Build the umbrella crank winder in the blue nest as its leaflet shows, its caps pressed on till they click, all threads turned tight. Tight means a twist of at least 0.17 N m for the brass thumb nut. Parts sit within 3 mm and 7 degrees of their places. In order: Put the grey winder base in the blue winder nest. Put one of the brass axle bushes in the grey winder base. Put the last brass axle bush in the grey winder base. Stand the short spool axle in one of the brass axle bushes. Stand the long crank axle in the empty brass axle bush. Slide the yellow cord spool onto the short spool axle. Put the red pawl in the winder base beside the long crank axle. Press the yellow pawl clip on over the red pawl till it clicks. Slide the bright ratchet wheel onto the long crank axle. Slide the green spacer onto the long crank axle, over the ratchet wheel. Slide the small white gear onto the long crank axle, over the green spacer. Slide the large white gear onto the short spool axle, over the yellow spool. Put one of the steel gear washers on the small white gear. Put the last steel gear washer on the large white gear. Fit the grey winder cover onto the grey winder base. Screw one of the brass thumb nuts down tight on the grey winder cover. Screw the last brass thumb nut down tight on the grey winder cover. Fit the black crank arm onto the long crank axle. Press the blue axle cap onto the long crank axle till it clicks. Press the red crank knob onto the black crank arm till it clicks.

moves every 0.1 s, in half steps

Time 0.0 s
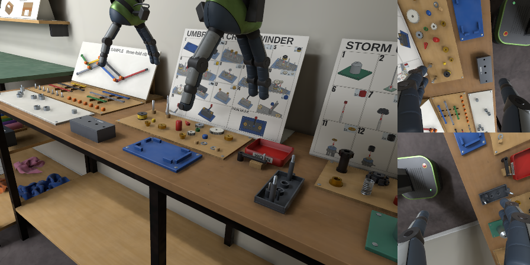C522 R510523352500600500579500561126t500425646i512574647m488574647e475439297 L455523437500600500421500439126t500575645i512426647m488426647e417431388

R499498496 L499496496
B502500502
B509501507
L497496497 B518502515
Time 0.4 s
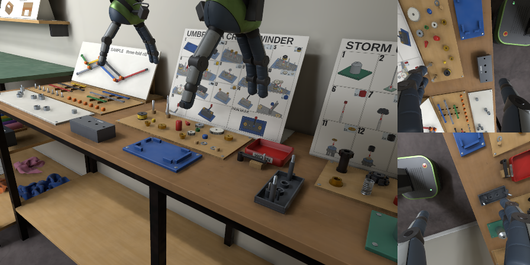C522 R510523355500600500578500562126t500425646i512574647m488574647e476439299 L454523438500600500422500438126t500575645i512426647m488426647e417430390

B526502522
B533503528
B539504532
L500500500 B543505536
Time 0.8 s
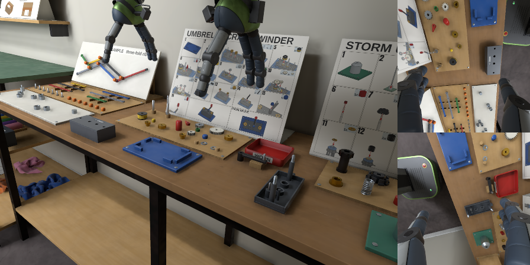C522 R515523377500600500572500569126t500425646i512574647m488574647e485438316 L451523455500600500428500431126t500575645i512426647m488426647e418430402

R496498498 B546505539
B546505539
B545505538
B543505536
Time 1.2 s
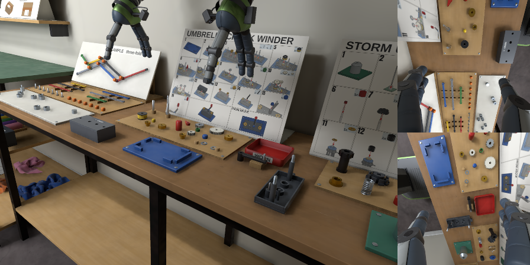C522 R517523406500600500564500577126t500425646i512574647m488574647e493439341 L444523476500600500436500423126t500575645i512426647m488426647e418431418

B539505533
B533504528
B525502522
B517501515
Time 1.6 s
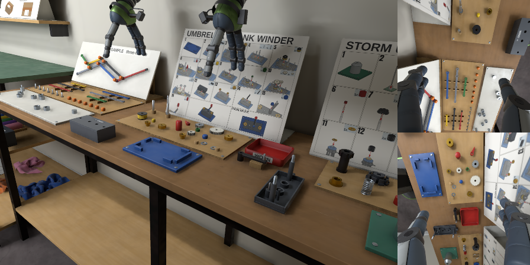C522 R516524425500600499557501582126t500425646i512574647m488574647e498439360 L438524490500600499443499418126t500575645i512426647m488426647e416431430

B509501508
hold
hold
hold
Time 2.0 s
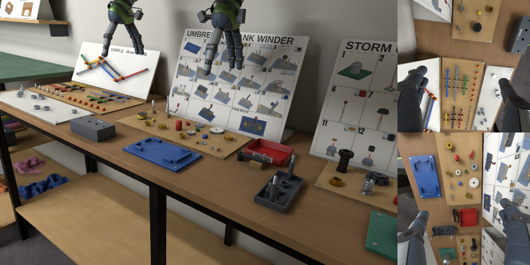C522 R515523426500600500557500582126t500425646i512574647m488574647e498439363 L437523490500600500443500418126t500575645i512426647m488426647e415431432

hold
hold
hold
hold
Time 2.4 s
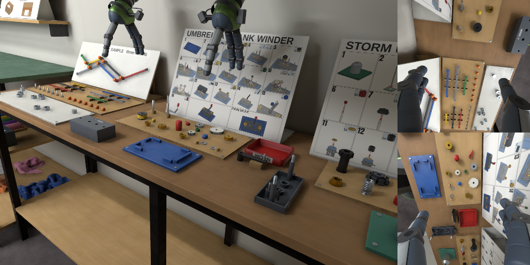C522 R515523427500600499557500582126t500425646i512574647m488574647e499438364 L437523490500600500443500418126t500575645i512426647m488426647e416430432

hold
hold
R508502488500492500500t500505500i500495500m500495500 L503500481500518500500
R519508483500484500500t500512500i500488500m500488500 L506508469500536500500
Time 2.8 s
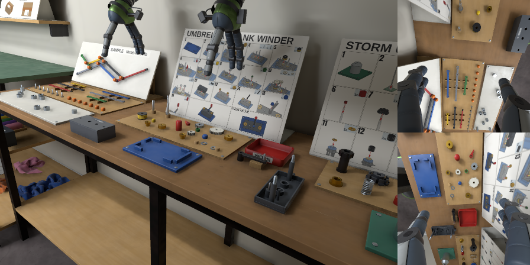C522 R516524426500600500555500584126t500428646i512571647m488571647e499439363 L437524489500600500439500421126t500575645i512426647m488426647e416431431

R533514475500474500500 L509516457500554500500
R542516466500468500500t500511499i500490499m500490499 L511520451502564499500
R549520457502462499500t500511499i500489499m500489499 L513520446502570499500
R551522451502458499500t500511500i500489500m500489500 L512522444501570502500
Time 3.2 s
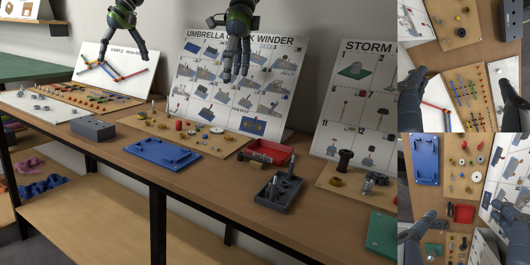C522 R523527421500600500537500593096t500443645i512556646m488556646e500440362 L439527481501600500414500450126t500575645i512426647m488426647e415441419

R549524448500456500500t500512500i500488500m500488500 L511520447501570502500
R547524448500454500500t500502500i500498500m500498500 L511522447500572500500
R544526446499454498500t500509500i500493500m500493500 L512522449500572500500
R543524444499454498500t500503500i500497500m500497500 L512524449502572499500
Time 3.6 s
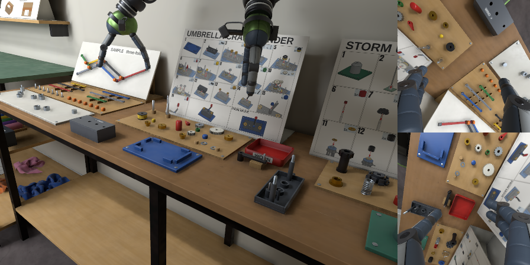C522 R532532412499600500510500599079t500452645i512548647m488548647e501443356 L442531472500600499400500491126t500575645i512426647m488426647e413449407

R539524441499456498500t500505500i500495500m500495500 L511522447502570499500
R536524438500456500500t500506500i500495500m500495500 L513522446502570499500
R533526435500456500500t500519498i500486499m500486499 L513522446500570500500
R529526432499454498500t500505500i500496500m500496500 L512522449500572500500
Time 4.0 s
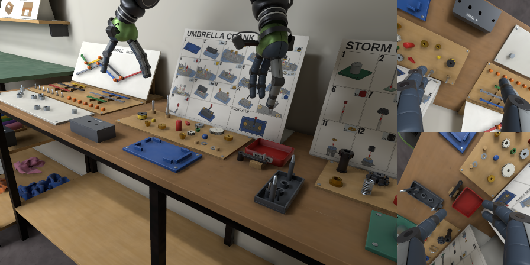C522 R538536401499600500483500599058t500464645i512539646m488539646e500449348 L444536463500600500406500533126t500575645i512426647m488426647e408455394

R527526431501454497500t500496500i500501500m500501500 L512524449500572500500
R522524431501454497500 L512524449502572499500
R517524429499456498500 L512522449502570499500
R513524426499456498500t500498500i500502500m500502500 L511522447502570499500
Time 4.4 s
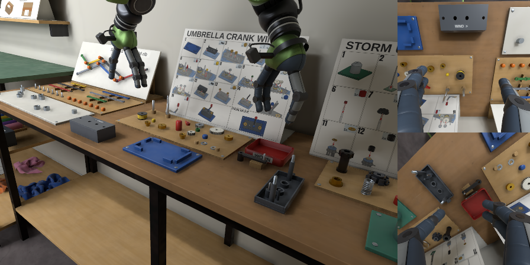C522 R542541389499600500457500590069t500456645i512542646m488542646e495455336 L447540454500600500429500570126t500575645i512426647m488426647e402459384

R510526423500456500500 L512522449502572499500
R505526423500456500500 L510524449500572500500
R504526424500456500500 L512524449499572498500
R500524426501456497500 L512524449499570498500
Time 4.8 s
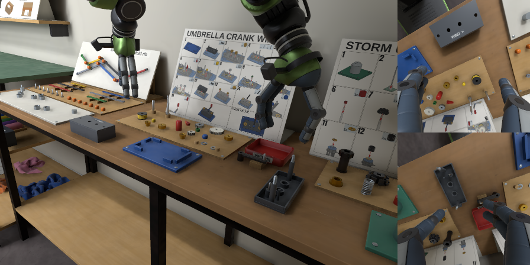C522 R544545376499600500434499575070t500456645i512543646m488543646e490459323 L449544446500600499465500594126t500575645i512426647m488426647e395461375

R498522431501458497500 L512522449501570497500
R494520437501462497500 L510522449502570499500
R495516450499472498500 L508520455501562497500
R497512464500480500500 L508516464499552498500
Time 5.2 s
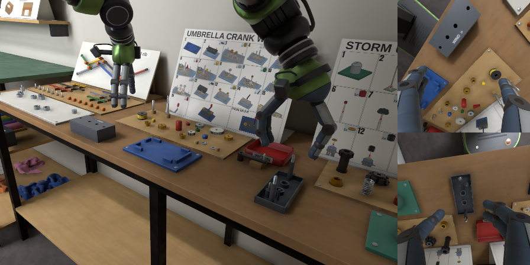C522 R543549366500600500420500560070t500456645i512543646m488543646e483461312 L451548437500600500505500600126t500575645i512426647m488426647e388462369

R497506479500488500500 L506510478499532498500
hold
hold
hold
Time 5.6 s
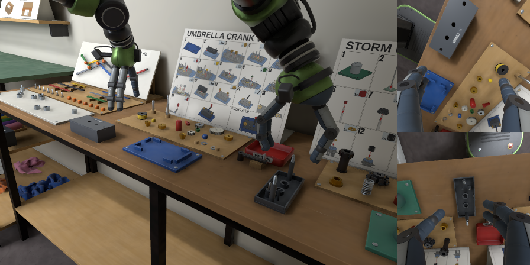C522 R543550364499600500418500557070t500456645i512543646m488543646e482461310 L452549436500600500515500599126t500575645i512426647m488426647e387462367

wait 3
L498498496
hold
R499498498
hold
hold
L497498497
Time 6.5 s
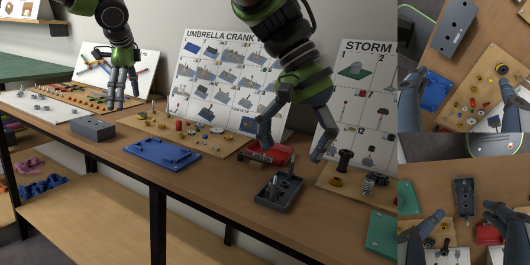C522 R543550364499600500418500557070t500456645i512543646m488543646e481461310 L451549435500600500515500599126t500575645i512426647m488426647e386462367

hold
Re498510496 L497498499e497508499
Re496516495 Le497516497
Re495522493 Le496522495
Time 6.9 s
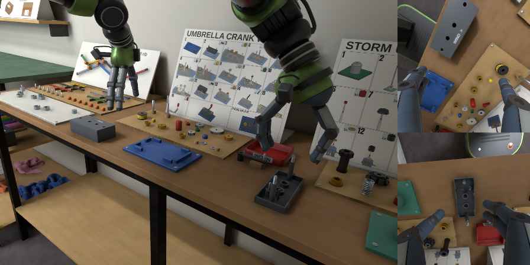C522 R543550364500600500418500557070t500456645i512543646m488543646e481463309 L451549435500600500515500599126t500575645i512426647m488426647e386463367

Re494526492 Le494526496
Re494530492 Le493530494
R499496498e493534490 Le493534494
Re493538490 Le493538494
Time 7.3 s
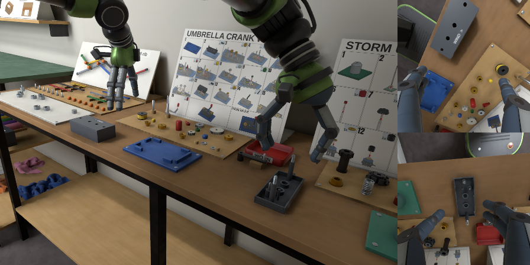C522 R543549364500600500418500557070t500456645i512543646m488543646e480468308 L451549435500600500515500599126t500575645i512426647m488426647e384468366

Re493542490 Le493542494
Re494546492 L499498498e493546494
Re494550492 Le493548494
Re494550492 Le493550494
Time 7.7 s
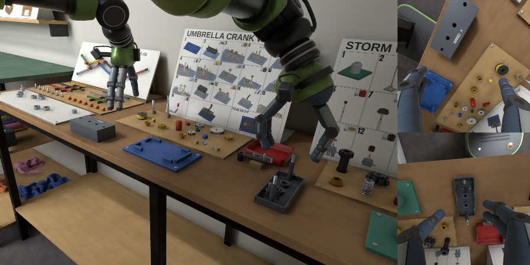C522 R543549364500600500418500557070t500456645i512543646m488543646e479475306 L451549435500600500515500599126t500575645i512426647m488426647e383475364

Re495552493 Le494550496
Re496552495 Le497550497
Re496552495 Le497552497
Re498552496 Le497552499
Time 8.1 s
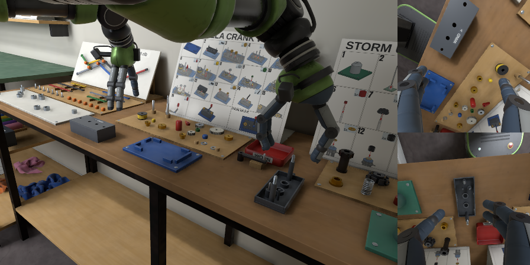C522 R543549364500600500418500557070t500456645i512543646m488543646e478484305 L451549435500600500515500599126t500575645i512426647m488426647e382484363

Re499552498 Le499552498
Re499552498 Le500552500
R497500499e500552500 Le501552502
Re501552502 Le503552501
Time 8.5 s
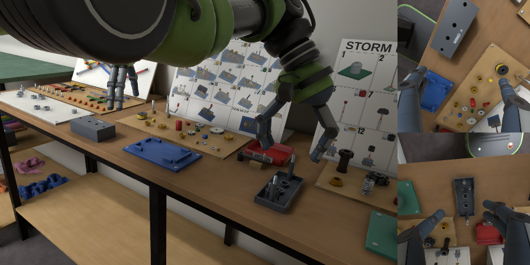C522 R543549364500600500418500557070t500456645i512543646m488543646e478494305 L451549435500600500515500599126t500575645i512426647m488426647e381493363

Re501552502 Le503552503
Re502552504 Le503552503
Re504552505 Le506552504
Re504548505 Le506548504
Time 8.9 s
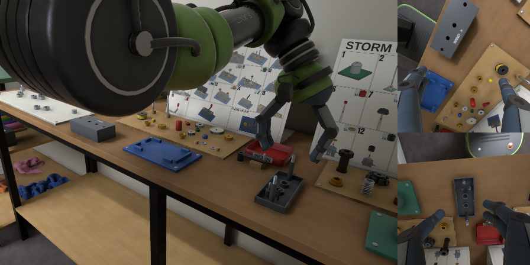C522 R543549364500600500418500557070t500456645i512543646m488543646e478503305 L451549435500600500515500599126t500575645i512426647m488426647e382502364

Re504540505 Le506540504
R499500498e504532505 Le506532504
Re504526505 L499500498e504526505
Re502522504 Le504522505
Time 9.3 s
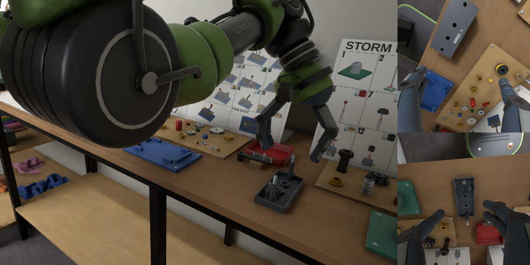C522 R543549364500600500418500557070t500456645i512543646m488543646e479509306 L451549435500600500515500599126t500575645i512426647m488426647e383509364

L499502498
hold
hold
hold
R500516500
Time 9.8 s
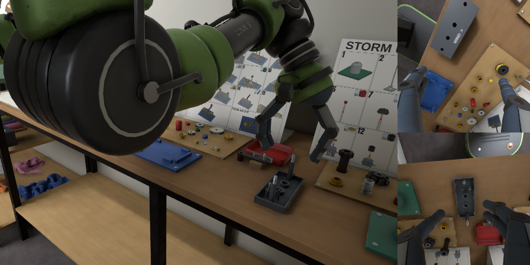C522 R543549364500600500418500557070t500456645i512543646m488543646e479510306 L451549435500600500515500599126t500575645i512426647m488426647e383510364

R500534500
R498558501
R499572503
R499568503501500497500
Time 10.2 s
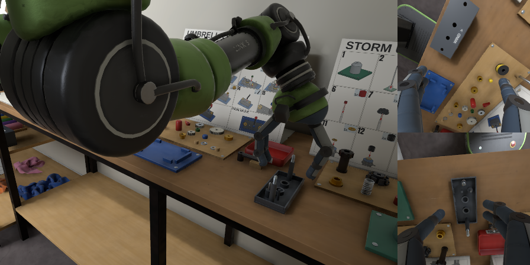C522 R543560365499600500418500557070t500456645i512543646m488543646e478510305 L451549435500600500515500599126t500575645i512426647m488426647e383510364

R501550502
R500528500
hold
hold
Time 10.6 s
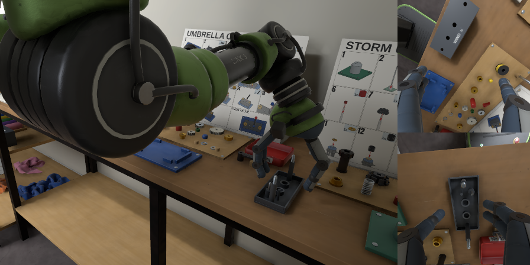C522 R543565365500600500418500557070t500456645i512543646m488543646e478510305 L451549435500600500515500599126t500575645i512426647m488426647e383510364

hold
hold
R499510503 Lt500491500i500509500m500509500
R501520506500502500500 Lt500488500i500512500m500512500
R501528508 Lt500489500i500511500m500511500
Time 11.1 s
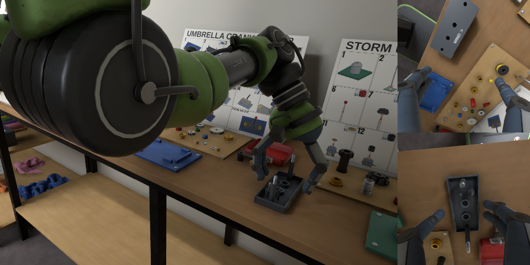C522 R543567366500600500418500557070t500456645i512543646m488543646e478510305 L451549435500600500515500599113t500566646i512436647m488436647e383510364

R501532506 Lt500489499i500511499m500511499
R499530503 Lt500489500i500511500m500511500
R497526499 Lt500489500i500511500m500511500
R499516498 Lt500488500i500512500m500512500
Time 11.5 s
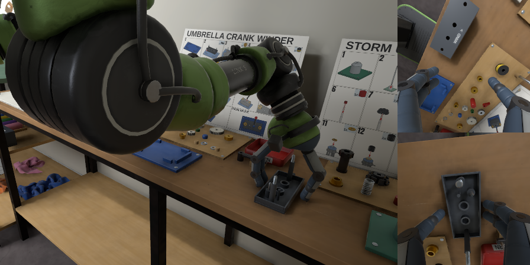C522 R544571366500600500418500557069t500456645i512543646m488543646e479510306 L451549435500600500515500599088t500553646i512448647m488448647e383510364

R499512498500500500500 Lt500489500i500512500m500512500
R499512498 L500500500t500489500i500512500m500512500
Lt500488500i500512500m500512500
Ri500501501m500501501 Lt500488500i500512500m500512500
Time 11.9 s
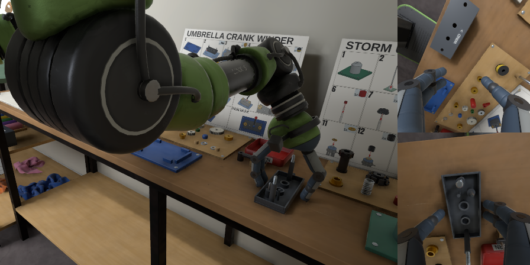C522 R544571366500600500418500557069t500456645i512543646m488543646e479510306 L451549435500600500515500599060t500539646i512462647m488462647e383510364

Lt500488500i500512500m500512500
Lt500488500i500512500m500512500
Lt500488500i500512500m500512500
Ri500501501m500501501 L503498501t500497500i500501500m500501500
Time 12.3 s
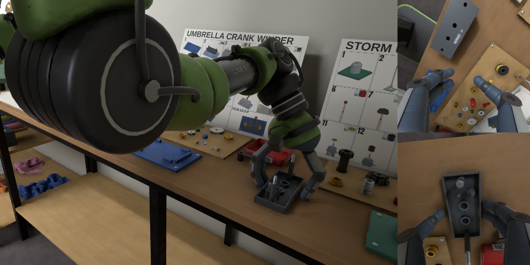C522 R544571366500600501418500557069t500456645i512543646m488543646e479510306 L451549435500600500515500599032t500525646i512476647m488476647e383510364

Lt500491497i500507498m500507498
Rt500499501 Lt500496500i500504500m500504500
Lt500492498i500507499m500507499
Ri500501501 Lt500484494i500513496m500513496
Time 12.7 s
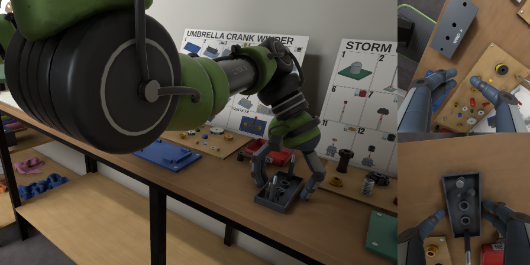C522 R544571366500600500418500557069t500456646i512543646m488543647e479510306 L451549435500600500515500599021t500519644i512481646m488481646e383510365

Lt500498500i500502500m500502500
R499508498m500502501 Lt500491497i500507498m500507498
R499500498 Lt500508504i500495503m500495503
R499490498i500502501 Li500496502m500496502
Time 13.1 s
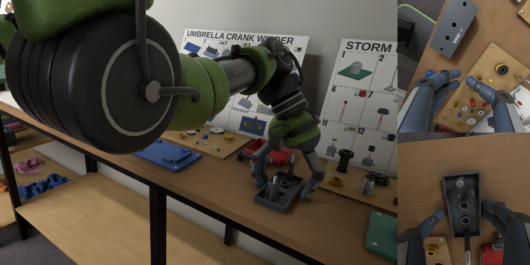C522 R544571366500600500418500557070t500456646i512543647m488543647e479511306 L451549435500600500515500599012t500514643i512485645m488485645e383510365

R499480498
R499474498
R497476499t500500499i500499499m500499499
R497484499
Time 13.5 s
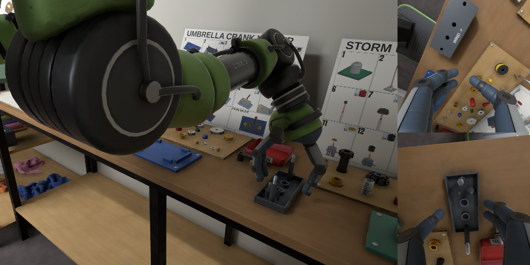C522 R544567366500600500418500557071t500455646i512544647m488543647e479511306 L451549435500600500515500599020t500519645i512482647m488482647e383510365

R499490498
hold
hold
hold
R494508496
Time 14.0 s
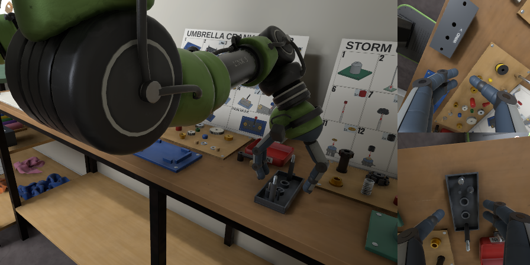C522 R544566366500600500418500557070t500455645i512543647m488543647e479510306 L452549435500600500515500599020t500519645i512482647m488482647e383510365

R491518495
R491524495
R495522498
R497514499
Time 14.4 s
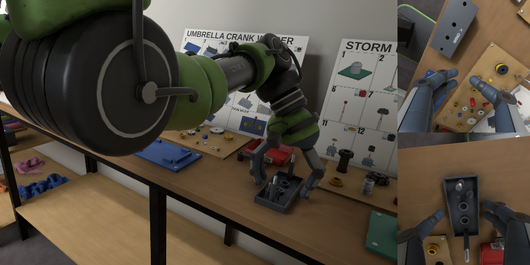C522 R543570366500600500418500557070t500455645i512543647m488543647e478510305 L452549435500600500515500599020t500519645i512482647m488482647e383510365

hold
hold
hold
Rt500505500i500496500m500496500
Ri500495500m500495500
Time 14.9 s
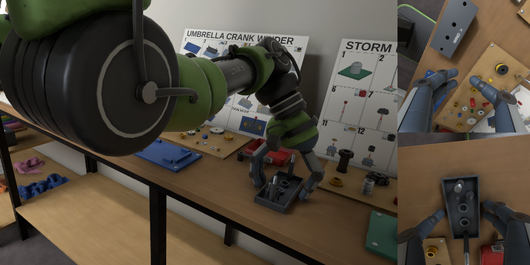C522 R543571366500600500418500557069t500456645i512543647m488542647e478510305 L452549435500600500515500599020t500519645i512482647m488482647e383510365

Rt500505500i500495500m500495500
Rt500505500i500495500m500495500
Rt500505500i500495500m500495500
Rt500505500i500495500m500495500
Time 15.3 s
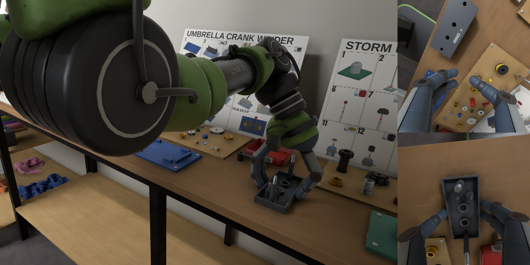C522 R543571366500600500418500557057t500462645i512537647m488536647e478510305 L452549435500600500515500599020t500519645i512482647m488482647e383510365

Rt500501500i500495500m500495500
Rt500504500i500497500m500497500
Rt500513498i500491499m500491499
Rt500522495i500486497m500486497
R499496498t500523494i500483496m500483496
R499484498500496500500t500523494i500481496m500481496
